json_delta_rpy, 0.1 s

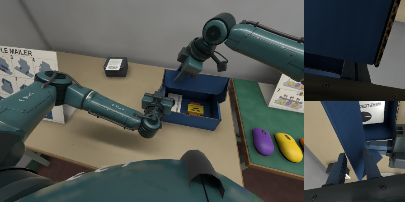R 530 40 197, 18 38 -91, -98 -5 -22, 30. L 523 94 116, 99 1 -15, -1 100 2, 2. Base. Head 16 48. Camera 104 22 514, 64 18 -74, 28 -96 0

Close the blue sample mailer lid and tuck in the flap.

{"left": {"position": {"x": -0.4, "y": -0.1, "z": 0.5}, "grip": 0.27}}
